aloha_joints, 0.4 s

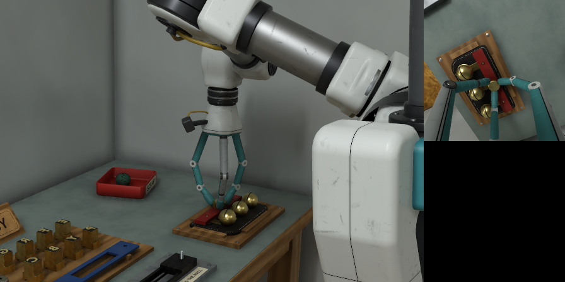R joints 121 -21 118 111 72 66 147, 539 -400 40, 0 1 -100, 67 -74 -1, 18, tips 0 -16 199, 12 7 199, -14 9 199. Torso joints 290. Base. Camera -209 690 534, 56 -79 -27, -81 -58 3
[2.120, -0.360, 2.058, 1.938, 1.251, 1.151, 2.573, 0.10, 0.000, -0.016, 0.199, 0.012, 0.007, 0.199, -0.014, 0.009, 0.199, 0.290, 0.000, 0.000, 0.000]

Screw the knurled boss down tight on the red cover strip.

[2.191, -0.317, 2.132, 1.929, 1.173, 1.082, 1.850, 0.13, 0.000, -0.018, 0.199, 0.015, 0.009, 0.200, -0.016, 0.009, 0.199, 0.290, 0.000, 0.000, 0.000]
